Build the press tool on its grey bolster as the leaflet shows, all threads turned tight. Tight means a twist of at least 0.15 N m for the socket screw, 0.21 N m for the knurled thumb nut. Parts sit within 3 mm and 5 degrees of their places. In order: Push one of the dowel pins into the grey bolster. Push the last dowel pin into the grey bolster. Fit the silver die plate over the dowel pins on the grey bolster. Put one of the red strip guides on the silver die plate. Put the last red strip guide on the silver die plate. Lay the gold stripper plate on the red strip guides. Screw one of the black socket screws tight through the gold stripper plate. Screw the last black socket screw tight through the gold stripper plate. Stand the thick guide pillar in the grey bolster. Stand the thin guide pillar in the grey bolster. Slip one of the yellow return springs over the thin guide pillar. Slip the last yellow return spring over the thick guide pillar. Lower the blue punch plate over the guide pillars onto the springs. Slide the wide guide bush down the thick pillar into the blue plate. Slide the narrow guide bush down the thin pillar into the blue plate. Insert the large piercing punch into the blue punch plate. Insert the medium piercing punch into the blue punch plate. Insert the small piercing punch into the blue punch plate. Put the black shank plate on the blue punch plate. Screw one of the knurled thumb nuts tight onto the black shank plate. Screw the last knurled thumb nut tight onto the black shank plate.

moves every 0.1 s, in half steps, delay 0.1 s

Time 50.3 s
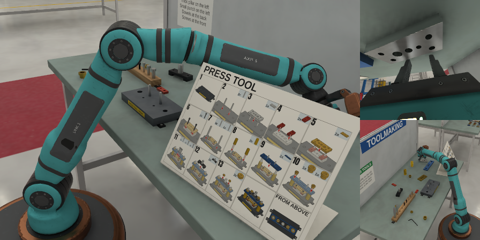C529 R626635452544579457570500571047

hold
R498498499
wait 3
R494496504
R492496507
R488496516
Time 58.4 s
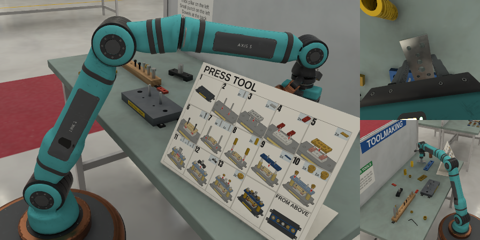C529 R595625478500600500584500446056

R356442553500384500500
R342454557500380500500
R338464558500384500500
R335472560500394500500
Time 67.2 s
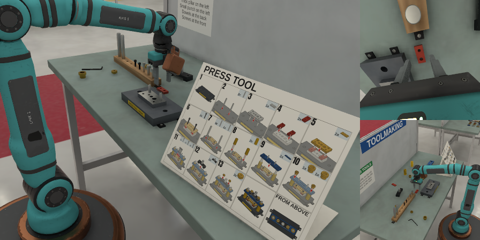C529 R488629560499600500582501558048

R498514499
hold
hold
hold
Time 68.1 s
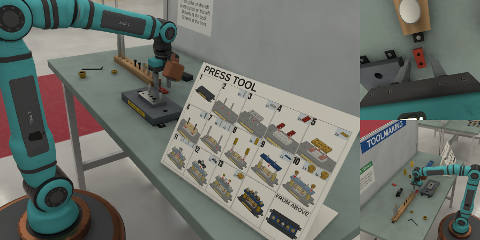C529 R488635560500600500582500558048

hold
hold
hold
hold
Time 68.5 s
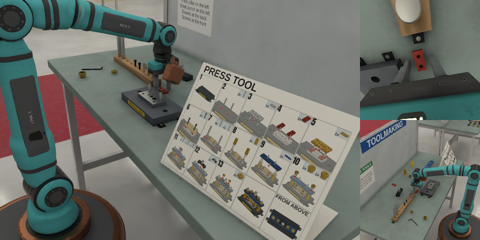C529 R488638560500600500582500558048

R498498499500500500465
hold
hold
hold
hold
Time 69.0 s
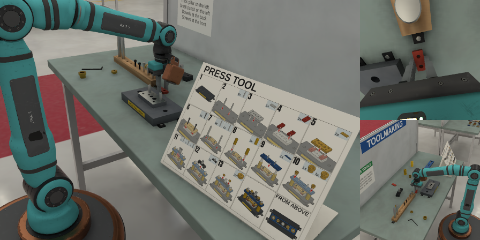C529 R488638560500600500582500558023

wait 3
R498484499
R498472499500498500500
R496454495500492500500
R494442488500482500500
R487430473500460500500
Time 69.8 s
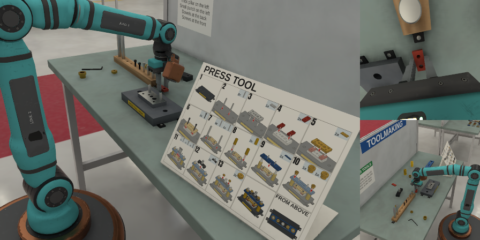C529 R488635560500600500581500559023

R479424459500436500500
R470424437500406500500
R462430420500386500500
R458438406500374500500
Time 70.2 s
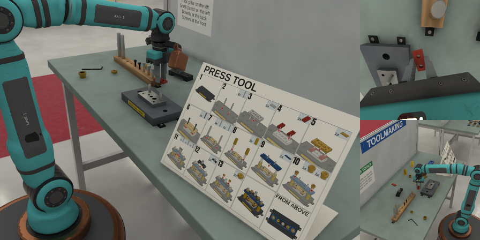C529 R486624555500600500559500580023

R455450402500370500500
R457466406500372500500
R461480416500380500500
R468492434500400500500
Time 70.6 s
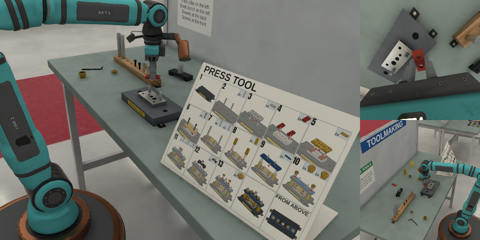C529 R479615540500600500493500600023

R477502451500424500500
R486510471500452500500
R492514485
R495512492
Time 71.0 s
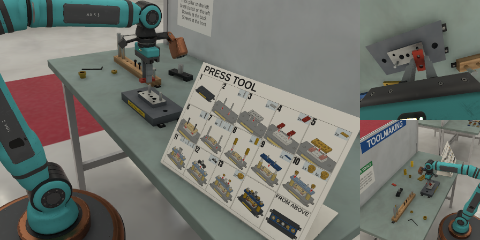C529 R475615531499600500448500586023

hold
hold
hold
hold
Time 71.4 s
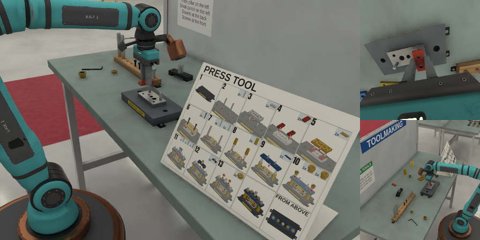C529 R475617530499600500445500583023

R498500499
hold
R498504499
R498506499
R498510499
R498510499
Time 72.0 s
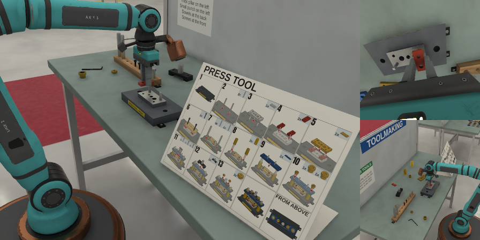C529 R475618530499600500445500583023

R498512499
R501512498
R498514499
R498512499
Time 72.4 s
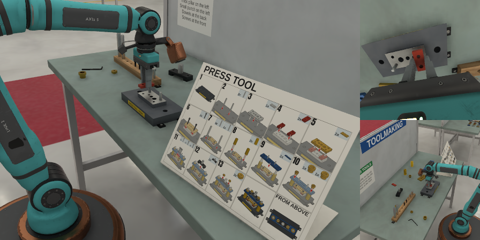C529 R475620530499600500445500583023

R498512499
R498512499
R499512497
R498512499
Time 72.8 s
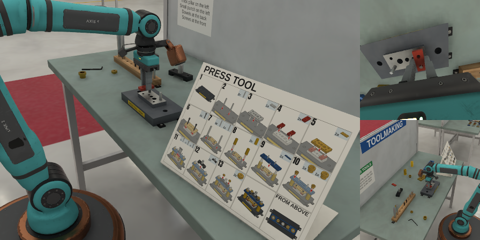C529 R475622530499600500445500583023

R498512499
R498514499
R498514499
R499512497
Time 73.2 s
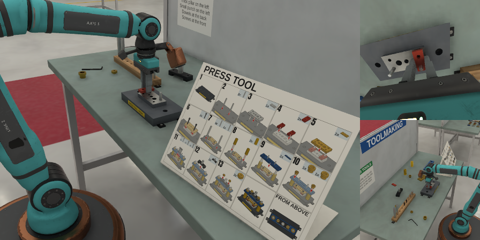C529 R475625530499600500445500583023

R498508499
hold
hold
R498502499500500500513
hold
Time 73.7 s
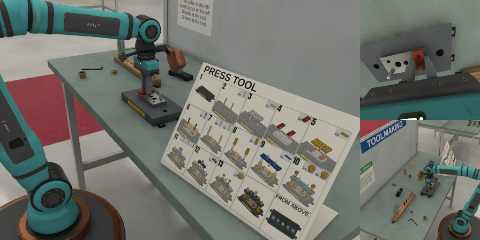C529 R475626530499600500445500583023

R498500499
hold
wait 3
R499484497
R499468497
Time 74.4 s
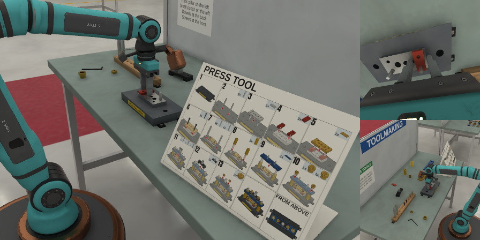C529 R475627530499600500445500583036

R498452499
R500444500
R502444504500502500500
R509450508500508500500
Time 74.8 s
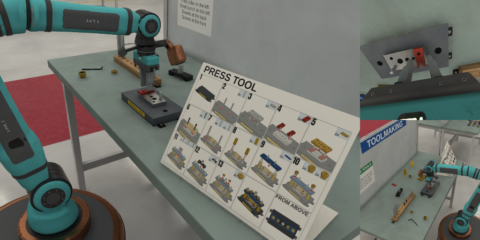C529 R475621530500600500445500583036

R523466523500522500500
R542480542500536500540
R567494566500554500540
R587504587500568500531
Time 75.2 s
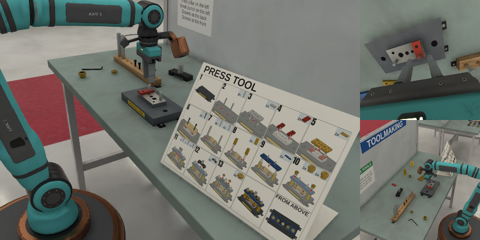C529 R478614533500600500453500588049

R603514603500578500500
R614520613500584500500
R618524619500586498500
R621526622500586498500
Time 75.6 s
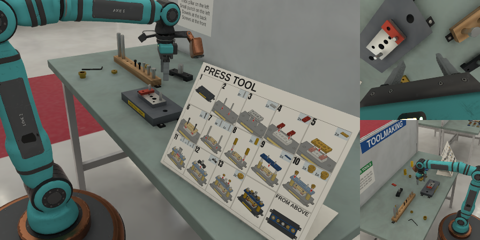C529 R493616549499600500491500600080

R622528622500586498500
R622530621500586500500
R621532622502586499500
R622532623502586499500
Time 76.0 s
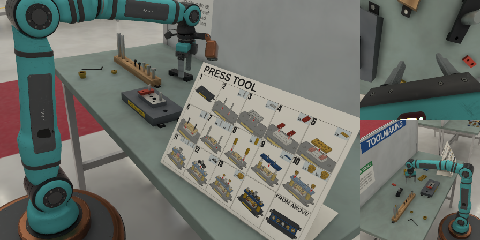C529 R513620568500600500538501592080

R619532619501586497500
R614532615500584500500
R599530599500578500500
R581528584501568498500
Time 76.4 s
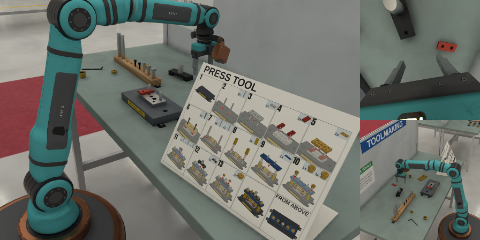C529 R533626587500600500576500564080

R556526559501550498500
R536522538501532498500
R518518519500518500500
R507514509
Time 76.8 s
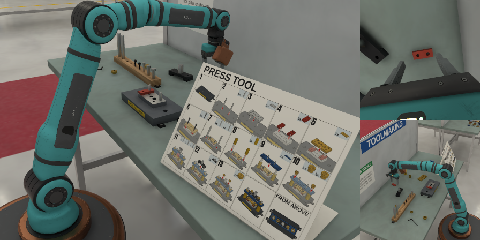C529 R544631599500600500593500537080

R501508503
hold
hold
hold
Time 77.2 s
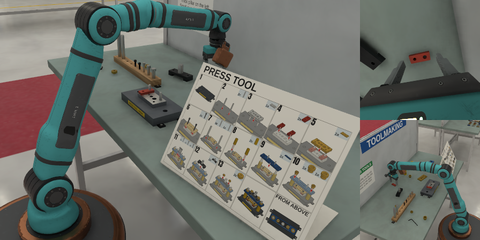C529 R545633600500600500594501534080

hold
hold
R496496501
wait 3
R496502499
R496506499501498498500
R496514499
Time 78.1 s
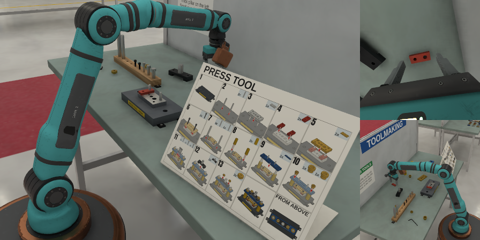C529 R545633600500600500594500534080

R496520499
R498520499500500500500
R497516501
hold
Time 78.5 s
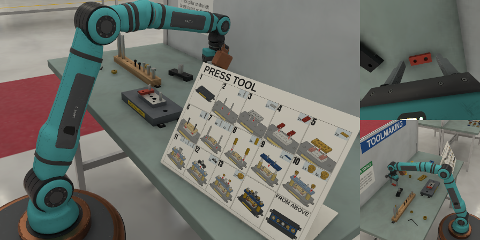C529 R545636600500600500594500535080

hold
hold
R498498499
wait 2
R498498499500500500465
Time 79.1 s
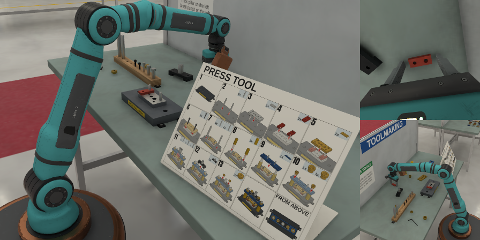C529 R545637600500600500594500534080

hold
hold
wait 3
R496488499
R496480499
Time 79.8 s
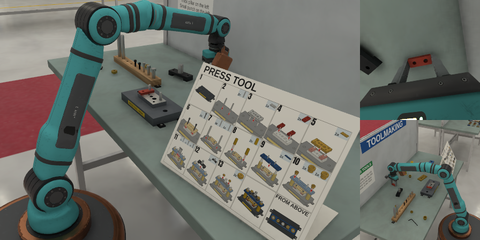C529 R545637600500600500594500534056

R492470493
R487464483
R473462463500496500500
R458460440500494500500
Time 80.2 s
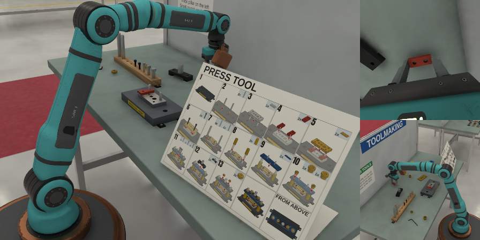C529 R544634599500600500594500534056

R436460413500492500500
R421460388500492500500
R410460370500490500500
R404460361500490500500
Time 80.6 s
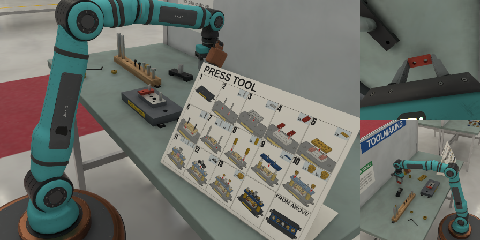C529 R534628585500600500592500538056

R400462357498490499500
R398462356498490499500
R397464356498488499500
R398464356500488500500
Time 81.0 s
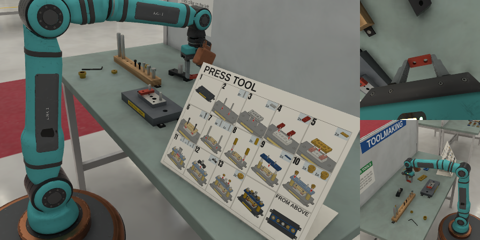C529 R519622562500600500590499544056

R398466355499488502500
R400468355499490502500
R398472356497490501500
R402476360498490499500
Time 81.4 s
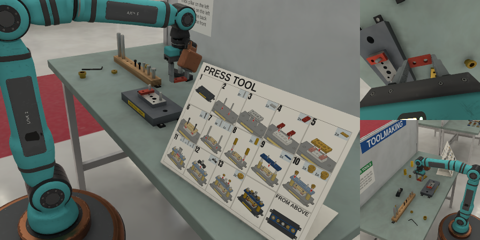C529 R503617539500600501587500549056

R411480374498490499500
R423486391498490499500
R443492418
R459500441
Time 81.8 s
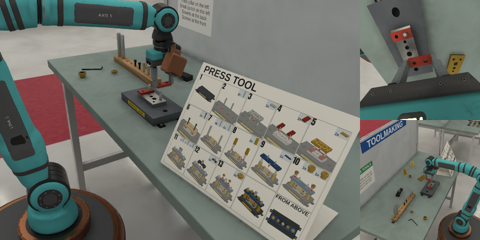C529 R489615519501600501584499554056

R475506465499498502500
R488512482
R495510492500498500500
hold
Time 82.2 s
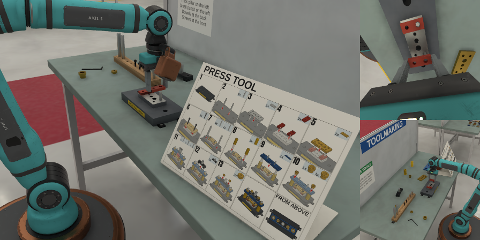C529 R485616514500600500583500555056

hold
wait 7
R499500497
R499504497
R498506499
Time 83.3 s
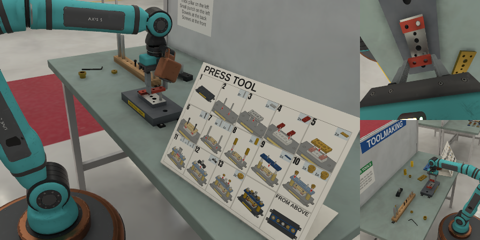C529 R485617514500600500583500556056

R498508499
R500510500
R500512500
R498512499
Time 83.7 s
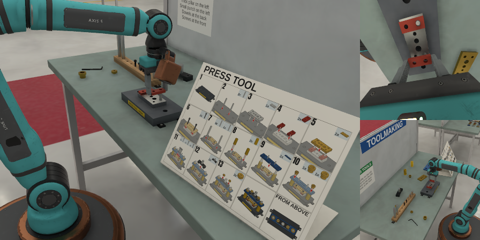C529 R486619514500600500583500556056

R498512499
R498512499
R498512499
R498512499
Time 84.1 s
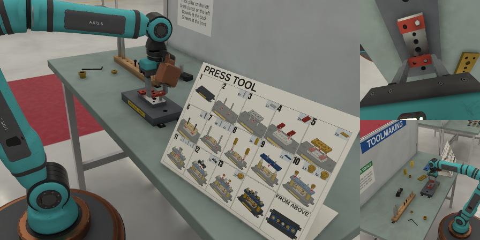C529 R486621514500600500583500556056

R498512499
R498512499
R498512499
R498514499
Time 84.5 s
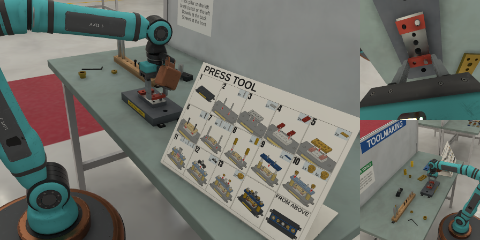C529 R486623514500600500583500556056

R498514499
R498514499
R498510499
hold
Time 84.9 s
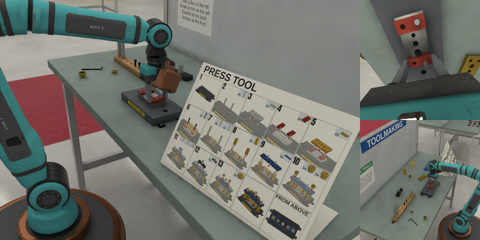C529 R486626514500600500583500556056

hold
R498498499
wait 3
R498498499500500500512
hold
R499500497
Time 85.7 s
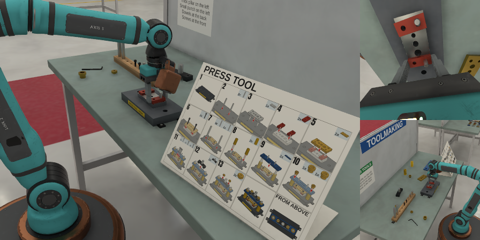C529 R486626514500600500583500556057

hold
hold
R498500499
hold
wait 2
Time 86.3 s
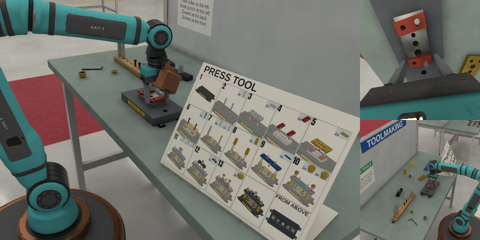C529 R486626514500600500583500556068

R498484499
R498470499
R503456499500502500500
R510450499500502500512
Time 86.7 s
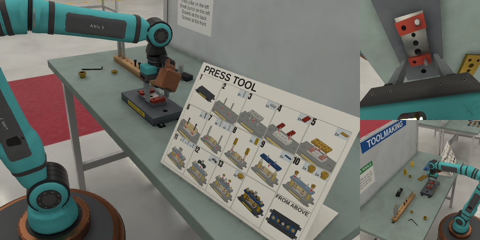C529 R486624514500600500583500556068

R532452499500506500500
R555460500500510500500
R588476500500516500500
R618492501500520500500
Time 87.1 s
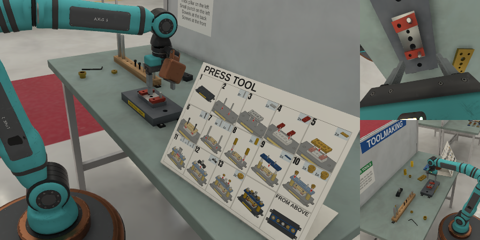C529 R491617514500600500585500552080

R643512502500522500500
R658528501500524500500
R653544500500522500500
R636552499501522498500
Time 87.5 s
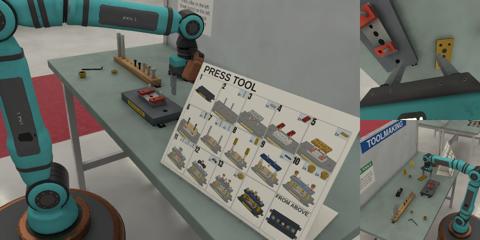C529 R514619514499600500591501542080

R605556500501518498500
R575554501501514498500
R545548500
R522538499
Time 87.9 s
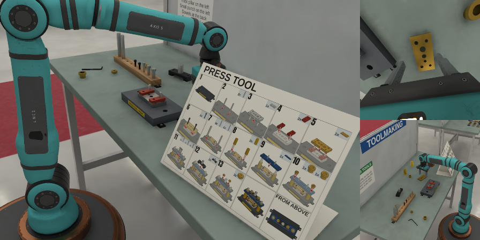C529 R531628514499600500594500533080

R506524500
R500512500
hold
hold
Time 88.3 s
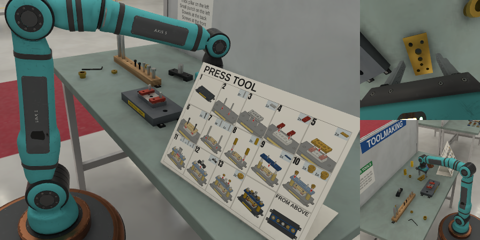C529 R533632514500600500595500532080

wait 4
R496496501
hold
hold
R498496499
hold
hold
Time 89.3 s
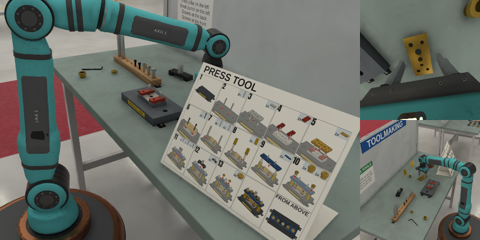C529 R533632515500600500595500532080

R498502499
R498506499498502499500
R498516499
R497522501
R496522501500500500500
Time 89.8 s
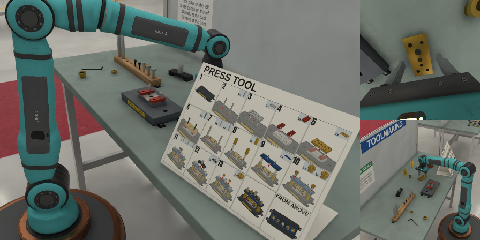C529 R533634514500600500595500531080

R496518499
R496510499
R498504499
hold
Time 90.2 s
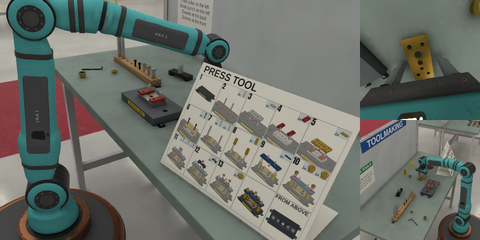C529 R533637514500600500595500531080

hold
hold
R498498499500500500465
hold
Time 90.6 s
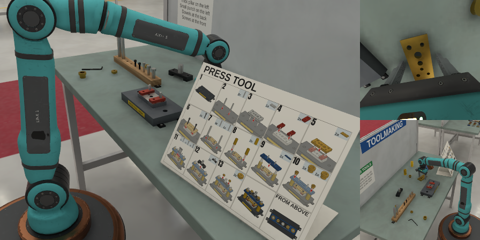C529 R533637515500600500595500531078

hold
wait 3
R498490499
R496482499
R494468500500492500500
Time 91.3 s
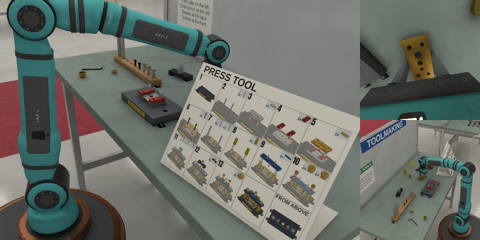C529 R533637515500600500595500531056

R489458501501482498500
R478450503501458498500
R466444505500434500500
R452440505500406500500
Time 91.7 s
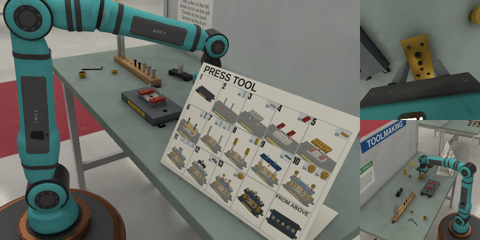C529 R531632515500600500590500544056

R439440507500386500500
R428440509501374498500
R423442510501366499500
R420446510502364499500
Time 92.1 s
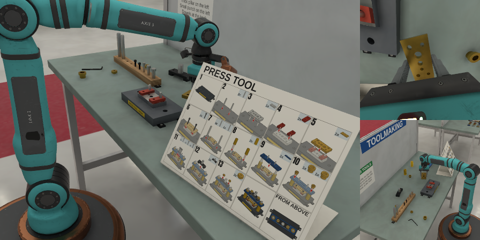C529 R522623516500600500547500588056

R420450510500362500500
R418454509500362500500
R418460509500362500500
R419468510500362500500
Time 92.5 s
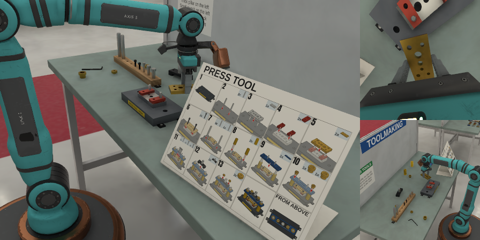C529 R509616518500600500473500596056

R419474509502364501500
R420482511502364501500
R420486510501364501500
R420492509500362500500
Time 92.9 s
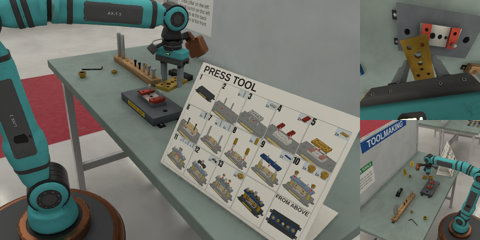C529 R497613520500600500414500551056

R423494510500364500500
R430498509500372500500
R440502507500384502500
R455506504500410502500
